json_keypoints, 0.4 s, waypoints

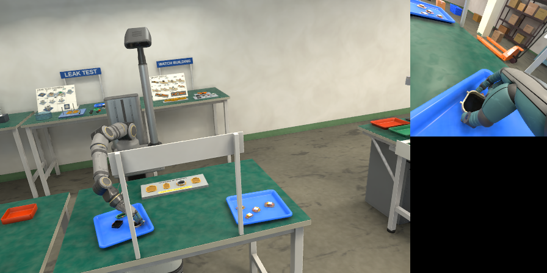R 639 23 17, -16 34 -93, 88 48 2, 28, tips 12 11 104, 13 66 105, 5 37 62. Base. Camera 1790 105 777, -92 19 -34, 23 97 -9
{"arm": {"points": [658.5, -17.9, 128.4, 618.1, 11.4, 16.7, 660.3, 34.2, 17.7], "thumb": [12.4, 11.0, 104.3], "index": [12.9, 66.3, 105.4], "middle": [5.3, 36.7, 61.8]}, "base": [0.0, 0.0, 0.000]}

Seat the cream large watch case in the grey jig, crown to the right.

{"arm": {"points": [651.5, -17.6, 146.0, 620.2, 17.4, 34.4, 649.2, 31.5, 35.3], "thumb": [13.6, 23.5, 102.5], "index": [13.9, 53.9, 103.6], "middle": [5.3, 36.8, 56.6]}, "base": [0.0, -0.1, 0.000]}
